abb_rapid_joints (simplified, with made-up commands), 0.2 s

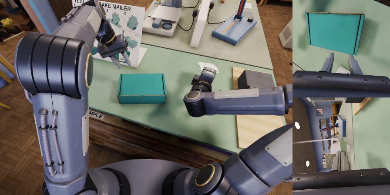R joints 39 33 61 135 41 -91 -148, 495 -272 141, 86 -48 -17, -16 6 -98, 0. L joints -44 41 -57 73 34 82 -8, 529 98 151, 1 -34 -94, -1 94 -34, 36. Torso joints 453. Base. Head 0 54. Camera 46 -1 576, 58 0 -81, 0 -100 0
T_ROB_R: MoveAbsJ [39.3,33.2,61.4,135.0,40.6,-90.6,-147.8], v10, fine, tool0;
T_ROB_R: g_MoveTo 0.0;
T_ROB_L: MoveAbsJ [-44.5,41.3,-56.7,73.0,33.7,82.0,-8.4], v10, fine, tool0;
T_ROB_L: g_MoveTo 36.3;
Set_torso [452.8];
Set_base [0.0,0.0,0.0];
Set_head [0.0,54.4];

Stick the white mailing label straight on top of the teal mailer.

T_ROB_R: MoveAbsJ [24.4,36.4,56.5,135.2,45.7,-98.5,-144.7], v300, fine, tool0;
T_ROB_R: g_MoveTo 0.1;
T_ROB_L: MoveAbsJ [-44.5,41.3,-56.7,73.0,33.7,82.1,-8.4], v10, fine, tool0;
Set_base [-0.1,0.1,0.0];
